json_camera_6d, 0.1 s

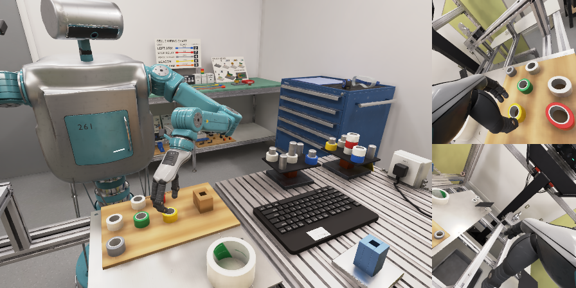R -435 -46 412, 0 92 38, 43 34 -84, 96, tips 15 -12 123, 21 106 124, 4 106 125. L -126 150 649, 0 92 38, 35 -36 87, 47, tips 15 -16 124, 24 -77 125, 7 -78 125. Camera 453, 0 -92 -38
{"right": {"position": [-0.435, -0.046, 0.412], "rotation": [0.905, -0.164, 0.393, 0.426, 0.343, -0.837], "gripper": 0.096, "thumb": [0.015, -0.012, 0.123], "index": [0.021, 0.106, 0.124], "middle": [0.004, 0.106, 0.125]}, "left": {"position": [-0.126, 0.150, 0.649], "rotation": [-0.938, -0.129, 0.322, 0.346, -0.358, 0.867], "gripper": 0.047, "thumb": [0.015, -0.016, 0.124], "index": [0.024, -0.077, 0.125], "middle": [0.007, -0.078, 0.125]}}

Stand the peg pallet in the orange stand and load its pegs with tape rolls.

{"right": {"position": [-0.435, -0.046, 0.412], "rotation": [0.905, -0.164, 0.393, 0.426, 0.343, -0.837], "gripper": 0.096, "thumb": [0.015, -0.012, 0.123], "index": [0.021, 0.106, 0.124], "middle": [0.004, 0.106, 0.125]}, "left": {"position": [-0.125, 0.156, 0.651], "rotation": [-0.938, -0.129, 0.322, 0.347, -0.357, 0.867], "gripper": 0.047, "thumb": [0.015, -0.016, 0.124], "index": [0.024, -0.077, 0.125], "middle": [0.007, -0.078, 0.125]}}
